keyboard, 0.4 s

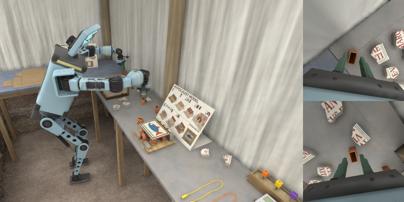R -39 817 1555, 0 100 0, 100 0 -8, 37. L -293 824 2223, 23 97 -8, -34 0 -94, 38. Base. Camera 1738, 2 48 88, 100 -4 0

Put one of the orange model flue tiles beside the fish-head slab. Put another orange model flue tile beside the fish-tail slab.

R> a1 f26 x21 L> d1 f17 x22
